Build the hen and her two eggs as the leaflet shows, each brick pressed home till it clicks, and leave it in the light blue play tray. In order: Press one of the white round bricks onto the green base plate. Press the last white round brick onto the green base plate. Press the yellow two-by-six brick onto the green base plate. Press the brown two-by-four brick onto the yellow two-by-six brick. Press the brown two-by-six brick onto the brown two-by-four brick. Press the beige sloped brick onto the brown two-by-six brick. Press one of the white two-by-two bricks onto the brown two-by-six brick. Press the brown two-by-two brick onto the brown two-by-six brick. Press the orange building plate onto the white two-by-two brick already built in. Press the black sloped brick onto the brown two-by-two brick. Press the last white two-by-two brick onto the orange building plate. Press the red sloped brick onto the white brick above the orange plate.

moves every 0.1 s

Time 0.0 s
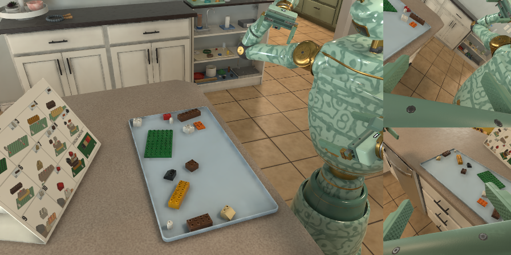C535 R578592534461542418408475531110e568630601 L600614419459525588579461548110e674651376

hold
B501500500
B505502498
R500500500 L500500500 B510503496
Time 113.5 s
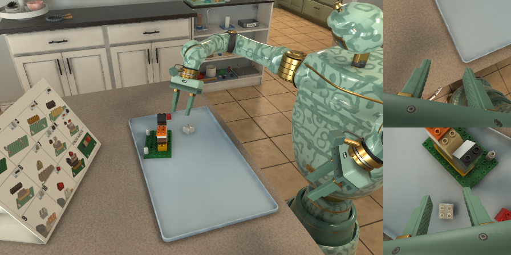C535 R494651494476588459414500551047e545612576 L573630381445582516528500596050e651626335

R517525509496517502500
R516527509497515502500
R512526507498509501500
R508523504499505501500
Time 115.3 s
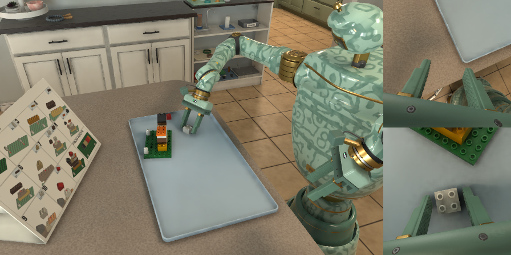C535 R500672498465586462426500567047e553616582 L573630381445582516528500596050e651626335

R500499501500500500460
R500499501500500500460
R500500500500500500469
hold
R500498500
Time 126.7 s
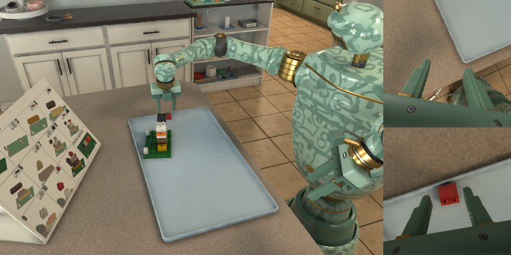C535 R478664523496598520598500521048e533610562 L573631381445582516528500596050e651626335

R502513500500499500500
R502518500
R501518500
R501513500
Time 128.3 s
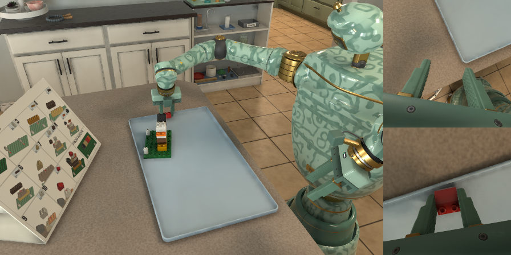C535 R478670523496598520598500522031e533613562 L573631381445582516528500596050e651626335

R501471493500493500500
R501474489500488500500
R500478488500484500500
R500481488500482500500
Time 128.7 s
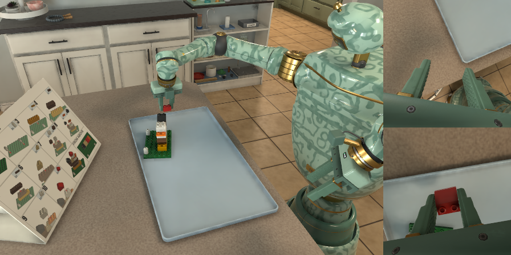C535 R478659519491598519592500540031e533609561 L573631381445582516528500596050e651626335

R500484488500480500500e499489497
R500486487500480500500
R500487487500481499500
R500488488500481499500
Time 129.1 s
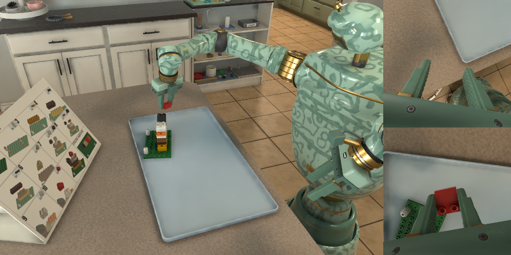C535 R478653513487598516576500565031e532605559 L573631381445582516528500596050e651626335

R500488489499481500500
R500489489499481500500
R500489489500481500500
R500490488500481500500
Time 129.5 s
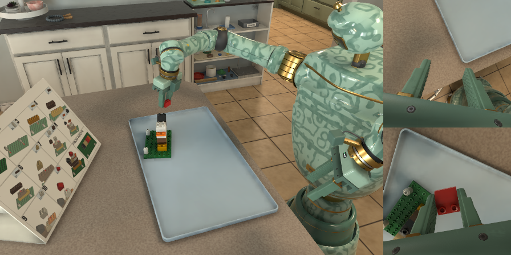C535 R478649508483598512555500584031e532603559 L573631381445582516528500596050e651626335

R500491488500480500500
R500491489500480500500
R500490489500481500500
R500491489499481500500
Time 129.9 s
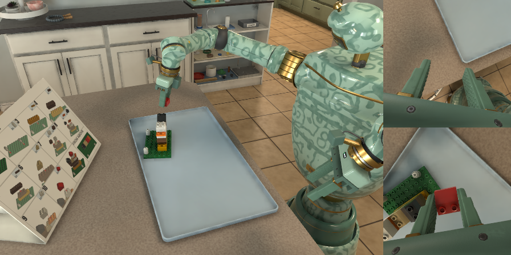C535 R478645503480598506528500596031e532601557 L573630381445582516528500596050e651626335

R500492488499481500500
R500492489500481500500
R500492489500481500500
R500492489500480500500
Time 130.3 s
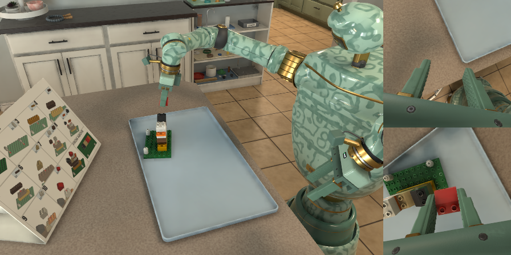C535 R478642498479598500500500600031e531600556 L573631381445582516528500596050e651626335

R501493489500481499500
R501493489500481499500
R500493489499481500500
R500493489499480500500
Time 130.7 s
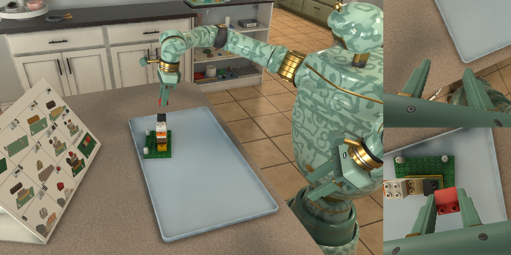C535 R478639493480598494471500596031e531599554 L573631381445582516528500596050e651626335

R500494489500480500500
R500494488500481500500
R500494488500481500500
R501495489500481500500
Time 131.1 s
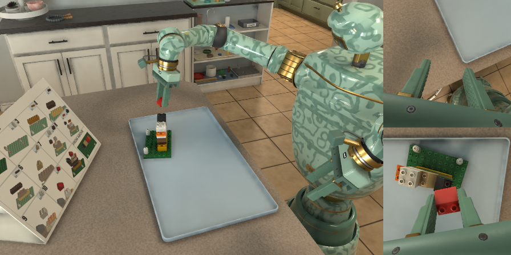C535 R478637488483598489445500584031e530598552 L573631381445582516528500596050e651626335

R500495489499481500500
R501495489499481500500
R501495489500481500500
R500496489500480500500
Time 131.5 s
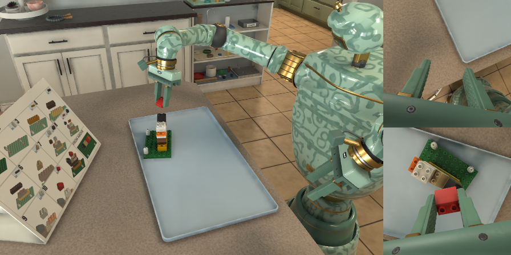C535 R478635484486598484424500564031e528596549 L573631381445582516528500596050e651626335

R500496488500481499500
R500497488500481500500
R501497488500481500500
R501498489500480500500
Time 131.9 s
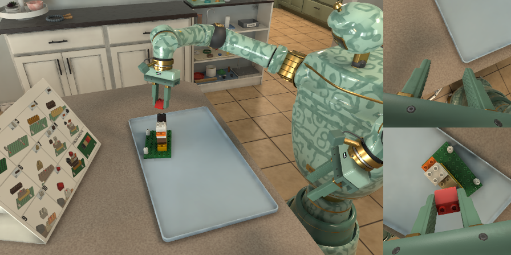C535 R478634478492598481408500540031e527595544 L573631381445582516528500596050e651626335

R501499489500480500500
R500500488500481500500
R500501487499481500500
R500503487499481500500
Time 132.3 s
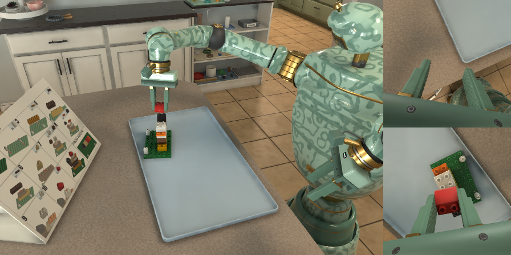C535 R478634473497598479401500512031e525594539 L573631381445582516528500596050e651626335

R501507488500483500500
R501511490500487500500
R500516493500492500500
R500519496500496500500
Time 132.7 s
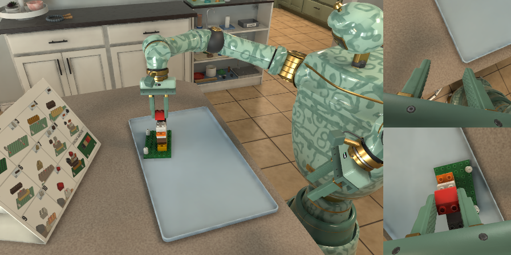C535 R478640469501598479400500495031e524596535 L573631381445582516528500596050e651626335

R501513498
hold
hold
hold
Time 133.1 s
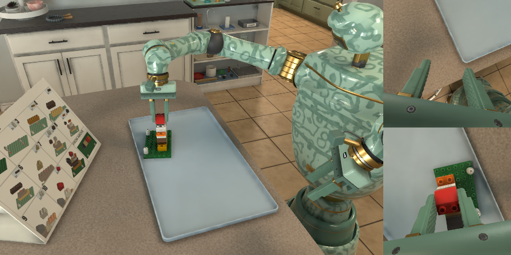C535 R478642469501598479400500495031e524598535 L573630381445582516528500596050e651626335

R500504501499500500500
R501507501
R503507501
R503505501
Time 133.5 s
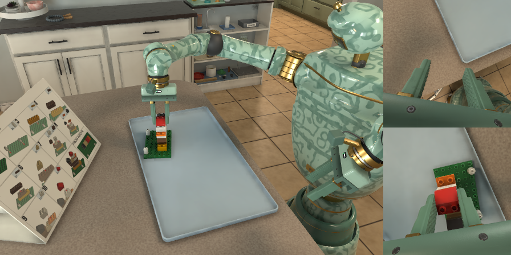C535 R478645469501598478400500495031e524599536 L573631381445582516528500596050e651626335

R500502501
R497501502
R497501500
R499500498
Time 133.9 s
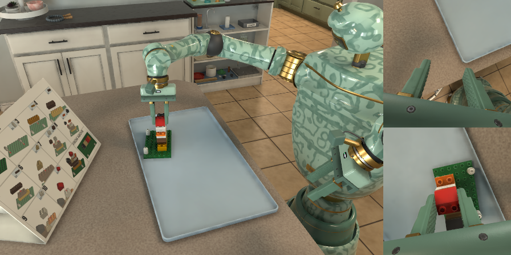C535 R478645469501598478400500495031e523600536 L573631381445582516528500596050e651626335

R502500498
R504500500
R503500502
R500501502
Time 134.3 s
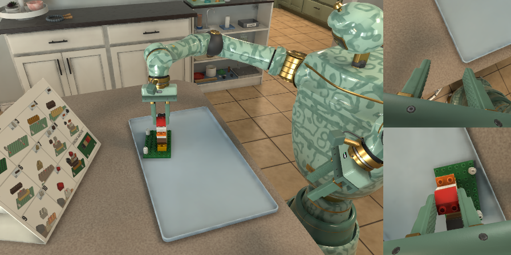C535 R478645469501598478400499495031e524600537 L573631381445582516528500596050e651626335

R498501501
R497500499
R501500500
R504501500
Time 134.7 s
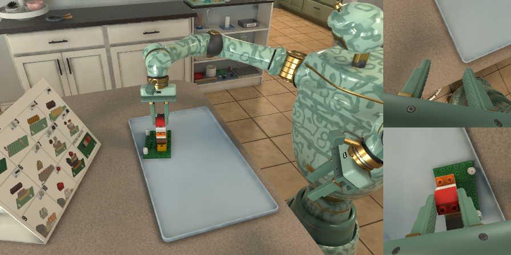C535 R478645469501598478400500495031e523600536 L573631381445582516528500596050e651626335

R503507500501500499500
R500513500
R499512500500500499500
R501510500498500500500
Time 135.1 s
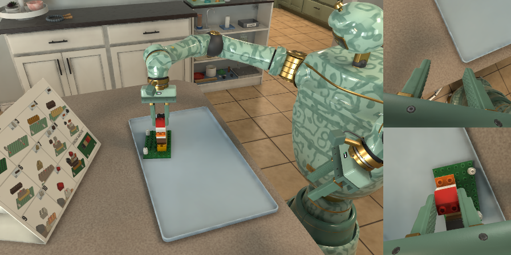C535 R478646469500597478400499495031e523600536 L574630381445582516528500596050e651626335

R501510500500500500500
R501509500502500500500
R501505500
R501500501501500498500
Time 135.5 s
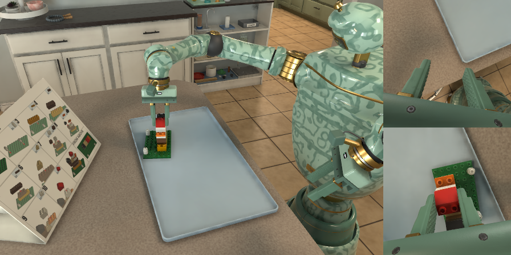C535 R478646469500598478400498495031e523600537 L573631381445582516528500596050e651626335

R501499501500500498500
hold
hold
hold
hold
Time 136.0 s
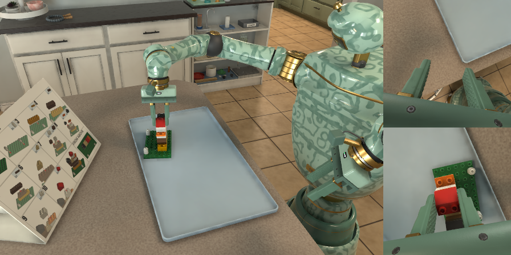C535 R478646469501598478400500495031e523600536 L573630381445582516528500596050e651626335

R501500500500500500514
R501500500500500500512
hold
hold
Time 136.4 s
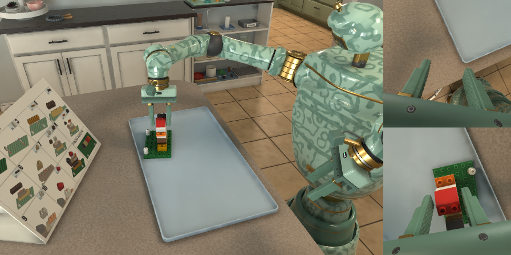C535 R478646469501598478400500495043e523600536 L573630381445582516528500596050e651626335

R500497501
R502487501
R505475502
R515467506
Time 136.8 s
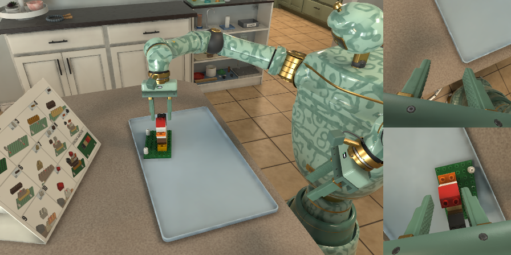C535 R480639470501598478400500495043e524598537 L573631381445582516528500596050e651626335

R526464510
R533464513
R537467514500500500517e514484524
R538473515
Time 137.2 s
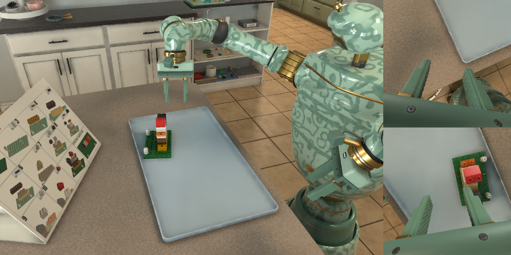C535 R493625475500597478400499495060e529591546 L573631381445582516528500596050e651626335

R536480514
R527493511
R518505507
R509507503
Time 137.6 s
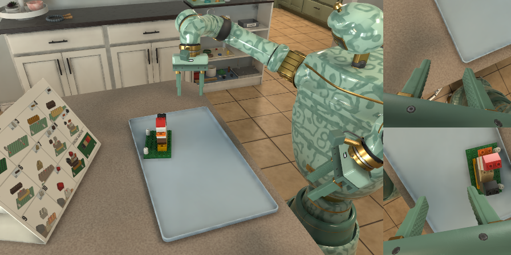C535 R503623479500598478400499495060e532591553 L573630381445582516528500596050e651626335

R503503501
R501500500500500499500
hold
hold
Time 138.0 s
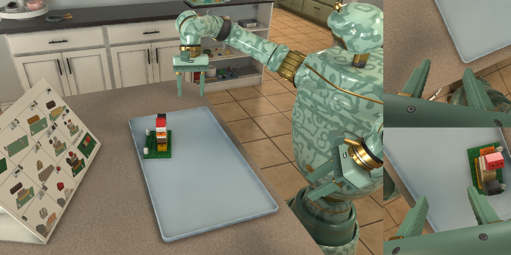C535 R504623479501598478400500495060e532591554 L573630381445582516528500596050e651626335

hold
hold
hold
hold
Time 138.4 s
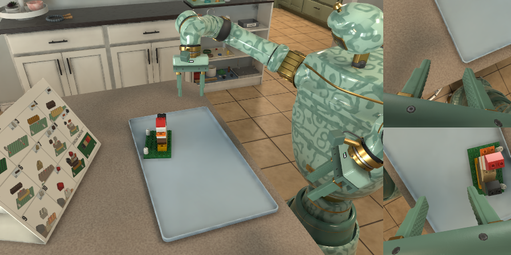C535 R504623479501598478400500495060e532591554 L573630381445582516528500596050e651626335

hold
hold
hold
hold
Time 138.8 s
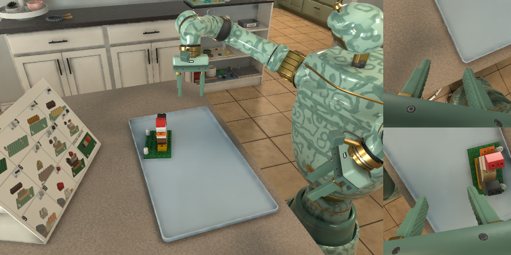C535 R504623479501598478400500495060e532591554 L573630381445582516528500596050e651626335

done
